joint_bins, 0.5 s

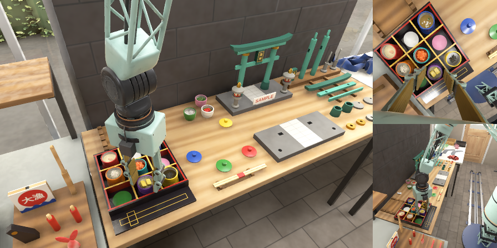R joints 71 47 112 0 20 64, 261 -680 859, 0 -1 -100, -71 70 0, 63. Torso joints 188. Base. Camera 349 -229 1468, -33 -68 -66, -90 43 1

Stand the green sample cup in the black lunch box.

145 125 113 130 146 116 104 128 128 128 128
